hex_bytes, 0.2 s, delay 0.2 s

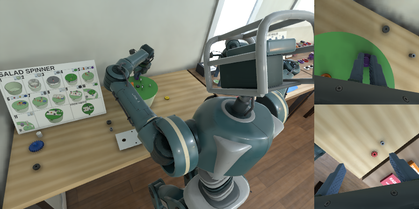R 396 491 779, 0 100 0, 6 0 100, 87. L -79 554 850, -27 91 30, 76 1 65, 12. Base. Camera 695, 6 68 73, 100 -9 0

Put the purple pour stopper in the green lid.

80080080080080080034F7E9803833800800800FFF800800800
